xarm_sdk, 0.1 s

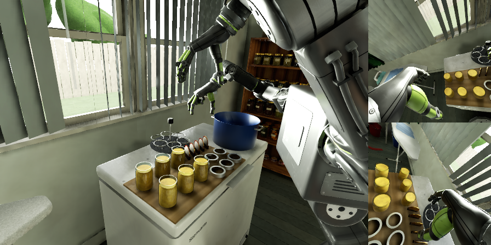R 395 -315 270, 0 0 -100, 95 31 0, 80, tips 15 0 124, 24 95 126, 6 95 125, -10 40 67, -21 39 60. L 371 6 460, -2 -8 -100, -100 3 2, 94, tips 15 6 125, 21 -102 125, 4 -104 125, -12 -103 122, -28 -103 103. Base. Camera 309 562 527, 18 -92 -34, -98 -20 4
right.set_servo_cartesian([395.4, -315.2, 270.0, -179.8, -0.2, 107.9])
right.set_gripper_position(707)
right.move_thumb(15.1, 0.0, 124.2)
right.move_index(23.8, 95.2, 125.5)
right.move_middle(6.0, 94.6, 125.3)
right.move_ring(-10.2, 39.9, 66.5)
right.move_little(-21.3, 39.5, 60.3)
left.set_servo_cartesian([371.5, 5.6, 459.7, 178.9, -4.6, -91.6])
left.set_gripper_position(828)
left.move_thumb(15.2, 5.9, 124.6)
left.move_index(21.0, -101.6, 125.3)
left.move_middle(4.0, -103.7, 125.2)
left.move_ring(-12.5, -103.4, 121.6)
left.move_little(-28.1, -102.6, 103.0)
base.move(0.0, 0.0, 0.0)

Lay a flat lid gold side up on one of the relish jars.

right.set_servo_cartesian([392.6, -360.5, 229.7, -179.8, -0.3, 112.4])
right.set_gripper_position(510)
right.move_thumb(15.1, 14.0, 124.2)
right.move_index(23.8, 84.2, 125.5)
right.move_middle(6.0, 82.6, 125.3)
right.move_ring(-10.4, 40.0, 67.0)
right.move_little(-20.9, 39.5, 60.1)
left.set_servo_cartesian([389.8, 23.1, 410.3, 176.8, -13.9, -93.2])
left.move_thumb(15.2, 3.9, 124.6)
left.move_index(21.0, -99.6, 125.3)
left.move_middle(4.0, -104.1, 125.3)
left.move_ring(-12.5, -101.4, 121.6)
left.move_little(-28.1, -100.6, 104.0)
base.move(0.0, -0.1, 0.0)
